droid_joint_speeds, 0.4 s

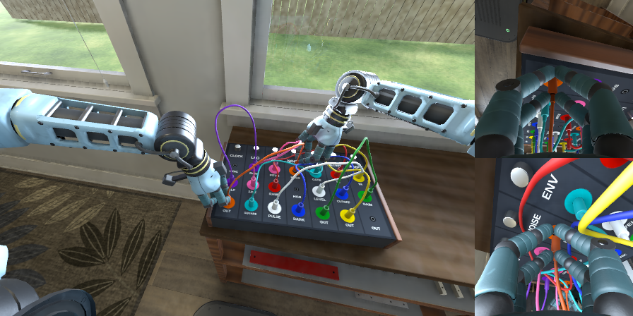R joints 101 30 -108 73 -60 77 7, 539 -116 114, -13 26 -96, -87 -50 -2, 0, tips 19 -8 131, 19 8 131, -19 8 131, -19 -8 131. L joints 113 52 -117 130 -85 59 89, 379 104 99, 8 -26 -96, 96 27 1, 0, tips 19 7 131, 19 -5 131, -19 -11 130, -19 9 130. Torso joints 600. Base. Camera 130 13 538, 66 12 -75, 18 -98 0

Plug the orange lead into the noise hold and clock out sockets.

[0.00, 0.01, 0.00, 0.01, 0.00, 0.00, 0.00, 0.83, 0.000, -0.015, 0.001, 0.000, 0.015, 0.000, 0.000, 0.012, 0.000, 0.000, -0.014, 0.000, 0.00, 0.00, 0.00, 0.00, 0.00, 0.00, 0.01, 0.80, 0.000, 0.037, 0.002, 0.000, -0.049, 0.005, 0.000, -0.027, 0.005, 0.000, 0.030, 0.004, 0.000, 0.000, 0.000, 0.000]
